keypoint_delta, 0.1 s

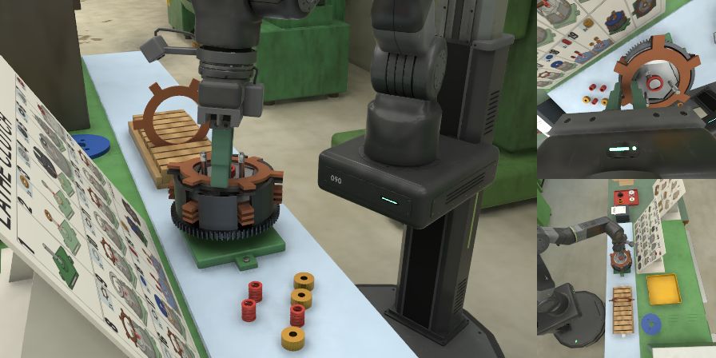R -58 308 657, -7 99 -12, 5 13 99, 17. Base. Camera 429, 0 43 90, 100 0 0

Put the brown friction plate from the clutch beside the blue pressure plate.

R499498499501502517499498484 B500500500
